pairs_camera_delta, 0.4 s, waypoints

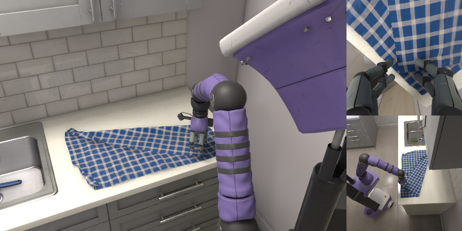R 104 119 1405, 0 82 57, 28 -54 79, 44, tips 18 -30 147, 18 30 147, -18 30 147, -18 -30 147. Camera 1860, 0 -82 -57

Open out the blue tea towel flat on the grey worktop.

position x=-3 y=+34 z=+17 rotation rx=-0.1 ry=-4.9 rz=-3.0 grip=-1 thumb thumb_x=+0 thumb_y=+0 thumb_z=+0 index index_x=+0 index_y=-1 index_z=+0 middle middle_x=+0 middle_y=-1 middle_z=+0 ring ring_x=+0 ring_y=+0 ring_z=+0
